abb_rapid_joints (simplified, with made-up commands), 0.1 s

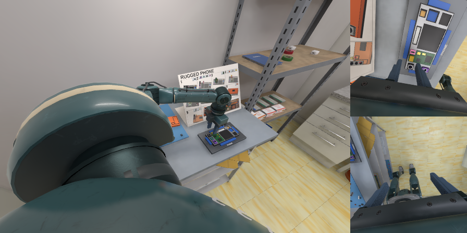R joints 121 41 -89 119 -59 97 -100, 328 -130 370, 0 0 -100, 0 -100 0, 110. L joints 49 55 -57 90 68 -87 22, 473 344 58, 0 0 -100, -12 -99 0, 36. Torso joints 479. Base. Head 58 43. Camera 74 70 562, 39 62 -68, 85 -53 0
T_ROB_R: MoveAbsJ [121.0,41.4,-88.7,119.4,-58.9,97.1,-99.8], v10, fine, tool0;
T_ROB_R: g_MoveTo 110.0;
T_ROB_L: MoveAbsJ [49.1,55.2,-57.5,90.4,68.1,-87.4,22.3], v10, fine, tool0;
T_ROB_L: g_MoveTo 35.7;
Set_torso [478.6];
Set_base [0.0,0.0,0.0];
Set_head [58.2,42.9];

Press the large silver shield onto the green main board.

T_ROB_L: MoveAbsJ [44.6,65.4,-55.3,99.0,71.7,-85.1,21.6], v500, fine, tool0;
Set_base [-0.1,0.0,0.0];
